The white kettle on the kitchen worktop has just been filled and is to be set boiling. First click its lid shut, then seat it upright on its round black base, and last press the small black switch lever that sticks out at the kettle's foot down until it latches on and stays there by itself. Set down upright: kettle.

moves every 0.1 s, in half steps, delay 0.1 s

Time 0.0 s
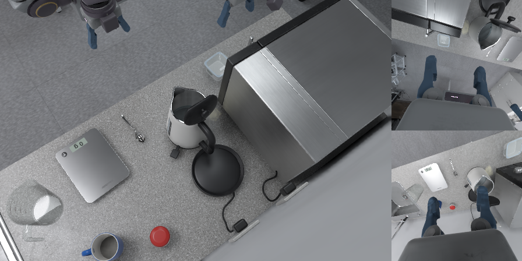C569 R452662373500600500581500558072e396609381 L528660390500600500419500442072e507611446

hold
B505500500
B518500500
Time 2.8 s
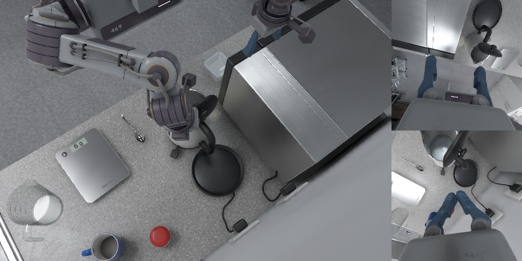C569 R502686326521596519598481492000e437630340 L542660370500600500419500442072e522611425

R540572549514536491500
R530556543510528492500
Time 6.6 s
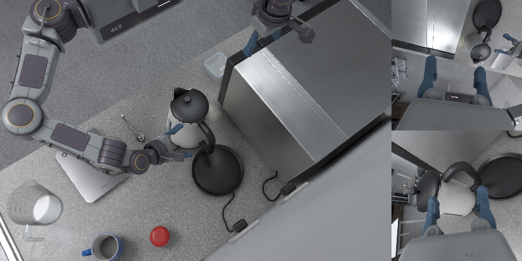C569 R501728330571548552531545416072e412679325 L542660370500600500419500442072e522611425

R557566482528514499500
R536542491516510499500
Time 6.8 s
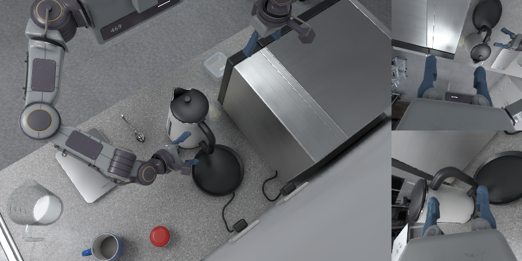C569 R507734327573542554528554420072e418684326 L542660370500600500419500442072e522611425

hold
R508508498
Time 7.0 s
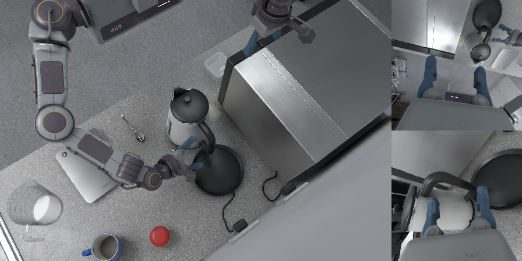C569 R510737327575539554526557422072e421686327 L542660370500600500419500442072e522611425

hold
hold
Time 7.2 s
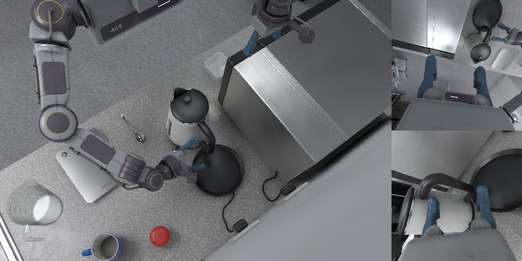C569 R510738327575539553525558422072e421687327 L542660370500600500419500442072e522611425

hold
R521510517
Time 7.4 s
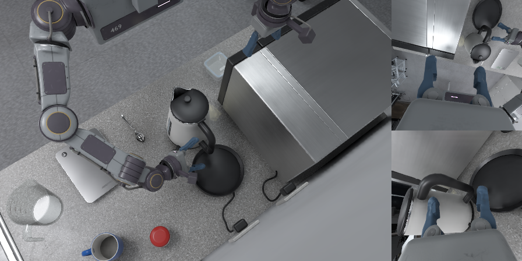C569 R510738327575539553525558422072e421687327 L542660370500600500419500442072e522611426

R541520531
R555528542
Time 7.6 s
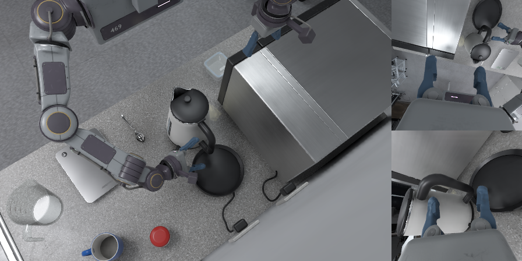C569 R512739328575539553525558422072e423688327 L542660370500600500419500442072e522611425

R555528540500500500460
R547526536500500500460
